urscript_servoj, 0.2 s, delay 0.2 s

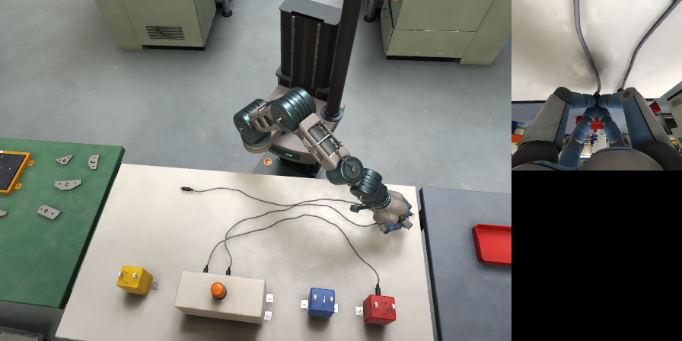R joints 5 -77 34 89 -24 26 -67, 277 548 48, -21 55 -81, -86 28 42, 4, tips 0 -15 154, 15 0 154, 0 8 157, -8 0 157. Torso joints 532. Base. Camera 849 421 1100, -42 -31 -85, -50 86 -7
servoj([0.0940, -1.3442, 0.5966, 1.5459, -0.4273, 0.4479, -1.1703])
rq_move(249)
set_thumb([0.000, -0.015, 0.154])
set_index([0.015, 0.000, 0.154])
set_middle([0.000, 0.008, 0.157])
set_ring([-0.008, 0.000, 0.157])
set_torso([0.532])
set_base([0.000, 0.000, 0.0000])

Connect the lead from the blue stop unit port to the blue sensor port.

servoj([0.1537, -1.4200, 0.4372, 1.6460, -0.2690, 0.4553, -1.0022])
rq_move(255)
set_thumb([0.000, 0.004, 0.142])
set_index([-0.016, 0.000, 0.132])
set_middle([0.000, -0.029, 0.126])
set_ring([0.028, 0.000, 0.126])
set_base([0.000, 0.000, -0.0003])
